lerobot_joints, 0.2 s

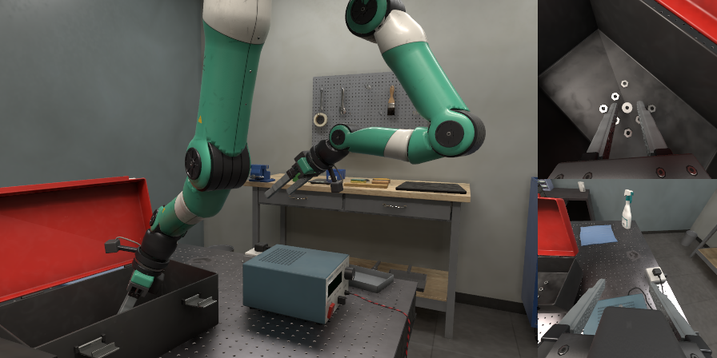R joints 0 -41 137 0 -43 0, 256 -199 290, 80 0 -60, 0 -100 0, 80. L joints -11 7 57 -29 -50 -99, 342 225 47, 34 32 -89, 79 -61 8, 34. Torso joints 499. Base. Camera -395 591 442, 66 -75 -11, -75 -66 0
{"right_j1.pos": -0.2, "right_j2.pos": -41.3, "right_j3.pos": 137.4, "right_j4.pos": -0.2, "right_j5.pos": -43.3, "right_j6.pos": 0.2, "right_grip.pos": 100, "left_j1.pos": -11.2, "left_j2.pos": 6.7, "left_j3.pos": 56.7, "left_j4.pos": -29.3, "left_j5.pos": -50.2, "left_j6.pos": -99.1, "left_grip.pos": 43, "t1.pos": 499.0, "forward.pos": 0.0, "left.pos": 0.0, "turn_left.pos": 0.0}

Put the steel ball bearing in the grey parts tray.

{"right_j1.pos": -0.1, "right_j2.pos": -41.3, "right_j3.pos": 137.4, "right_j4.pos": -0.2, "right_j5.pos": -43.3, "right_j6.pos": 0.2, "right_grip.pos": 100, "left_j1.pos": -10.1, "left_j2.pos": 13.1, "left_j3.pos": 45.1, "left_j4.pos": -27.6, "left_j5.pos": -49.1, "left_j6.pos": -100.7, "left_grip.pos": 43, "t1.pos": 499.0, "forward.pos": 0.0, "left.pos": 0.0, "turn_left.pos": 0.0}
